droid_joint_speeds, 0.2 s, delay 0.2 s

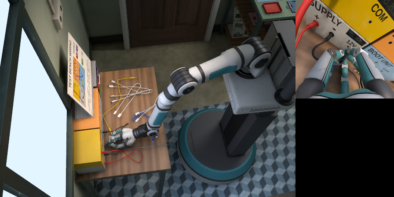R joints -16 88 76 13 -52 105, 778 165 818, 92 9 -38, -3 -96 -29, 6, tips 0 -10 146, 11 -4 146, 8 10 146, -6 9 146, -9 -3 146. Torso joints 849. Base. Camera 628 781 2360, -5 -49 -87, -99 11 0

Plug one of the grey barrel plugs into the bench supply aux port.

[0.00, 0.00, 0.00, 0.00, 0.00, 0.00, 1.00, 0.000, 0.000, 0.000, 0.000, 0.000, 0.000, 0.000, 0.000, 0.000, 0.000, 0.000, 0.000, 0.000, 0.000, 0.000, 0.000, 0.000, 0.000, 0.00]
